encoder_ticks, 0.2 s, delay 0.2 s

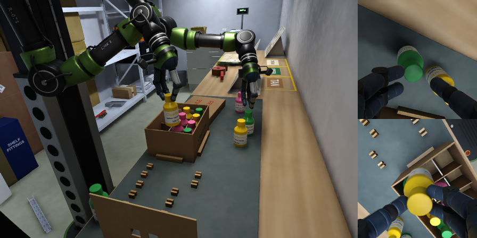R joints -27 1 120 -36 -93 -133, 473 -99 253, 5 -3 -100, -86 51 -6, 19, tips 0 -17 145, 12 19 147, -12 19 146. L joints 0 35 51 49 -72 99, 708 123 151, 7 -16 -98, 34 -93 17, 31, tips 0 24 145, 12 -24 147, -12 -24 147. Torso joints 812. Base. Camera 734 -699 496, -33 83 -45, 94 33 -7
1738,2058,3411,1644,989,535,19,0,-17,145,12,19,147,-12,19,146,2052,2451,2624,2607,1228,3179,31,0,24,145,12,-24,147,-12,-24,147,812,0,0,2048

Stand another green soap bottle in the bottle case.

1693,2048,3404,1632,982,565,5,0,-2,139,12,4,141,-12,6,142,2051,2451,2624,2606,1229,3179,30,0,24,145,12,-24,147,-12,-23,147,812,0,0,2048
